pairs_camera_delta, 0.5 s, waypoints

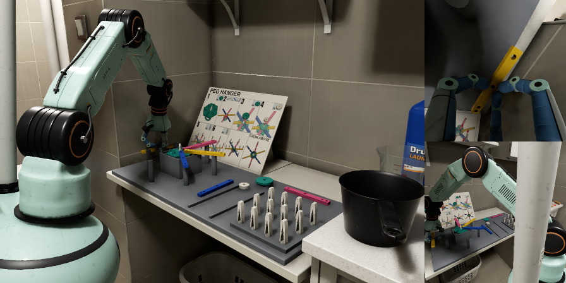R -217 27 1423, -10 90 43, -59 -40 70, 16, tips 0 -19 133, 11 9 131, -11 9 131. Base. Camera 479, -2 -96 -28

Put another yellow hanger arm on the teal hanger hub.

position x=+11 y=-38 z=-96 rotation rx=-1.3 ry=+39.5 rz=+11.0 grip=-14 thumb thumb_x=+0 thumb_y=+5 thumb_z=-2 index index_x=-1 index_y=-3 index_z=-2 middle middle_x=+1 middle_y=-3 middle_z=-1
